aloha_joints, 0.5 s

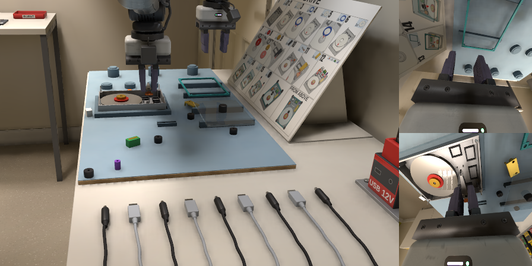R joints 0 10 -93 86 0 -76 -6, 23 36 71, 0 0 -100, 99 17 0, 13. L joints -11 44 -52 108 17 -66 -21, 170 248 114, 0 0 -100, -97 -22 0, 39. Torso joints 672. Base. Camera 144 -859 347, 0 92 -40, 100 2 3
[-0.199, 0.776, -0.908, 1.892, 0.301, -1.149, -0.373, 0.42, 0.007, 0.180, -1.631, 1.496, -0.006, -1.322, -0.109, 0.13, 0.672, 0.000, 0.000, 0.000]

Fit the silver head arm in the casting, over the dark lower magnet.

[-0.197, 0.778, -0.907, 1.890, 0.303, -1.147, -0.375, 0.42, 0.012, 0.151, -1.650, 1.437, -0.001, -1.282, -0.144, 0.00, 0.672, 0.000, 0.000, 0.000]
